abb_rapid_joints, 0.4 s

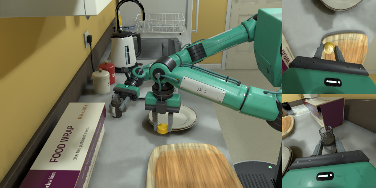R joints 70 -8 -70 35 -61 28 -65, 819 236 49, 39 87 -30, 91 -41 1, 42. L joints 74 62 -61 85 81 -104 100, 621 492 108, 1 0 -100, -98 18 -1, 38. Torso joints 637. Camera 630 1330 642, 7 -90 -44, -100 -6 -3
T_ROB_R: MoveAbsJ [69.7,-8.4,-69.6,34.6,-60.6,28.1,-65.4], vmax, fine, tool0;
T_ROB_R: g_MoveTo 41.9;
T_ROB_L: MoveAbsJ [73.9,61.7,-60.7,84.7,80.6,-103.5,99.5], vmax, fine, tool0;
T_ROB_L: g_MoveTo 37.8;
Set_torso [637.5];

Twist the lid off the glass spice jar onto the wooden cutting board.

T_ROB_R: MoveAbsJ [69.7,-8.5,-69.5,34.5,-60.5,28.2,-65.6], vmax, fine, tool0;
T_ROB_R: g_MoveTo 32.0;
T_ROB_L: MoveAbsJ [68.3,71.2,-59.9,87.8,82.5,-99.0,83.4], vmax, fine, tool0;
T_ROB_L: g_MoveTo 0.4;
